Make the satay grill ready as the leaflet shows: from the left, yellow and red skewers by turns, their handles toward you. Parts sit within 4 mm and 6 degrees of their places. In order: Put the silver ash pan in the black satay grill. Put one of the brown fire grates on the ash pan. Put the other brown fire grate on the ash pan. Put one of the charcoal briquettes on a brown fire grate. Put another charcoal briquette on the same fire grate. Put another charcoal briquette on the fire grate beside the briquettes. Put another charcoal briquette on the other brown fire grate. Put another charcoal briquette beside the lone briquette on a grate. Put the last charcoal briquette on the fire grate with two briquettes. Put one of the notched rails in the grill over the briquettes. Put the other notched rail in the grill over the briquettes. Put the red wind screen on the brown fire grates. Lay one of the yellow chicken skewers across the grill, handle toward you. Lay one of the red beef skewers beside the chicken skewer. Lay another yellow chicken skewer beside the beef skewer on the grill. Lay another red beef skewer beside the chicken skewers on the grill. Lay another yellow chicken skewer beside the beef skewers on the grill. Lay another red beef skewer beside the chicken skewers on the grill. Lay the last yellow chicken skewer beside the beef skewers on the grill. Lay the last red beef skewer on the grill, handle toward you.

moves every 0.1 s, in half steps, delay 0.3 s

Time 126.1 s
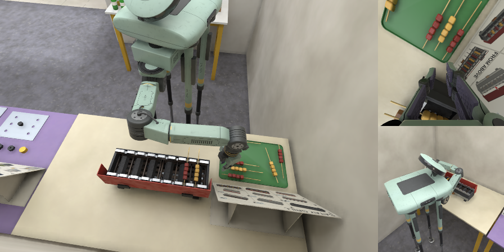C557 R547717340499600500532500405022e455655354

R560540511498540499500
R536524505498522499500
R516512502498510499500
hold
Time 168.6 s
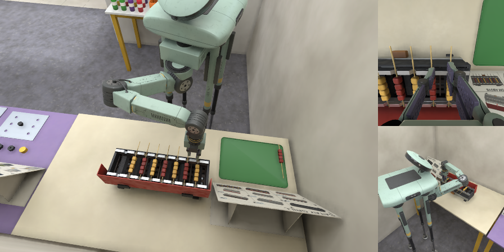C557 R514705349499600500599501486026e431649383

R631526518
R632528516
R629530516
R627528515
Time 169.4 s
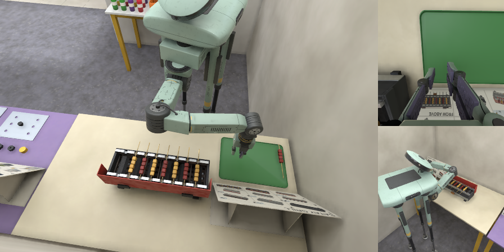C557 R568717356499600500599501486026e478652359

R630528515
R627528515
R626528514
R621526513
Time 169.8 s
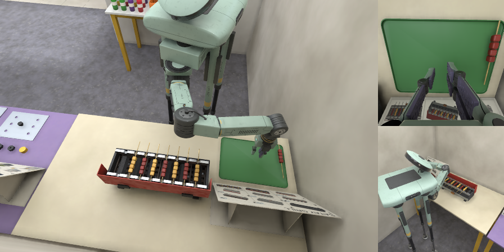C557 R591722359499600500599501486026e498656357

R610526512
R585520508
R562514505
R531506499
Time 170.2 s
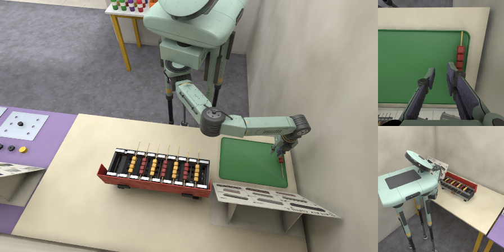C557 R617728363499600500599501486026e525662363

hold
hold
hold
hold
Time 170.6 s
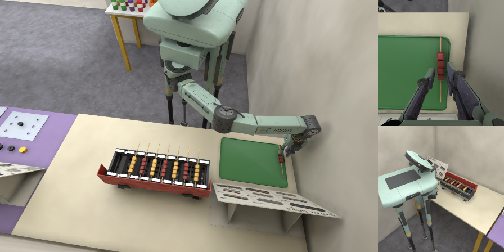C557 R628731364499600500599501486026e538666369

hold
hold
R501500498
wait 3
R497518500
R496538499
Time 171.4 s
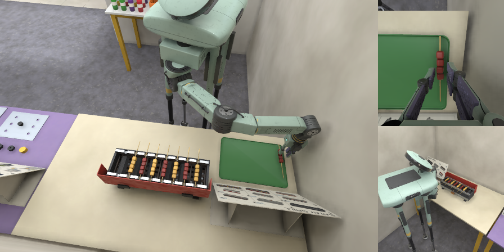C557 R628730363500600500599500486026e538666369

R496546499
R498538499
R500522500
R500508500
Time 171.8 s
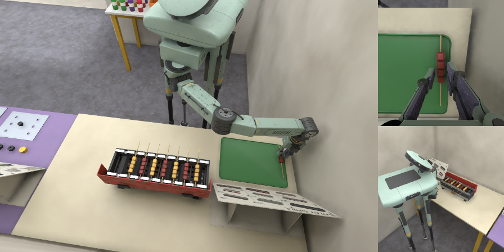C557 R628735363500600500599500486025e538668369

hold
hold
hold
R500500500500498500489
hold
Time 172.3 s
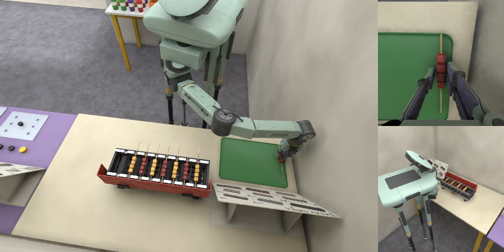C557 R628739363500600500599500486026e538670368

hold
hold
R500496500
R499478502
R497452500500502500496
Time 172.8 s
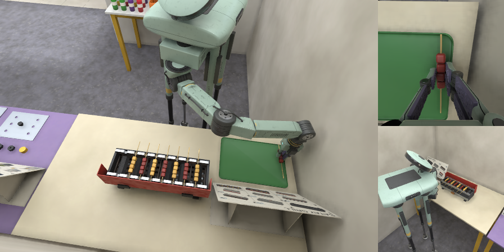C557 R628739363500600500599500487018e538670368

R486422499500508500500
R470408497502514501500
R445410493502524501500
R422426490500534500500
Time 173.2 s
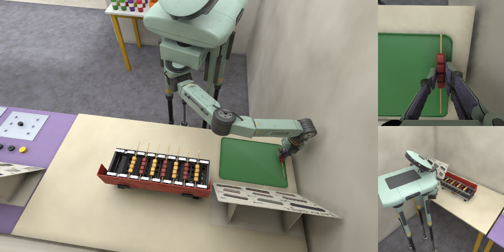C557 R627733364500600500599500486017e536666368

R403450488500542500500
R390466486502548501500
R384480486503552502500
R380482485503554502500e383490478
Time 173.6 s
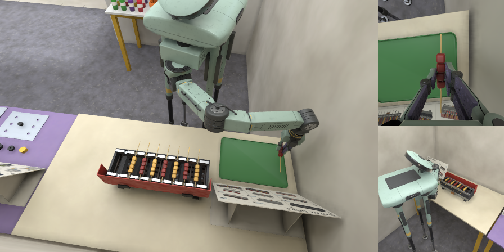C557 R614716362501600499594499466017e520655363

R377482486502556501500e380492485
R374484486502556501500e378492494
R374484486502556501500e382504499
R377484486502556501500e381508507
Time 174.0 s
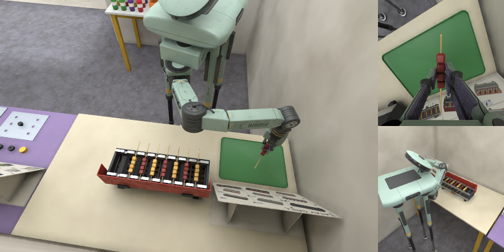C557 R593711360501600499579499438017e503651359

R378484484502554501500
R377482486502554501500
R377482486502554501500
R377484486502554501500
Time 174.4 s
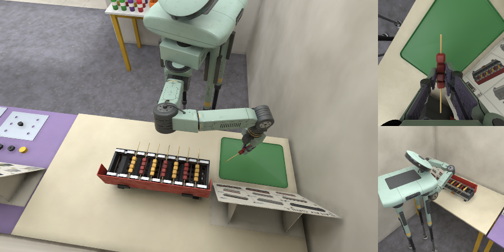C557 R567708357501600499548499412017e476651359

R379484487503554502500e398512547
R377482486502556501500e397524552
R375484485502556501500e404516562
R375482485502556501500
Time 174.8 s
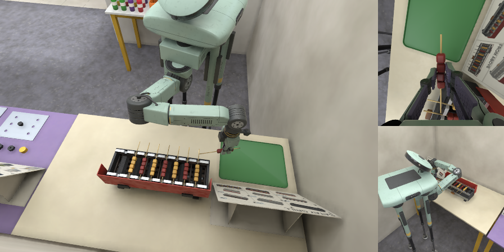C557 R538704354501600499506499400017e446649371

R375482485502556501500
R375482485502556501500
R379484487502554501500
R375482485500554503500
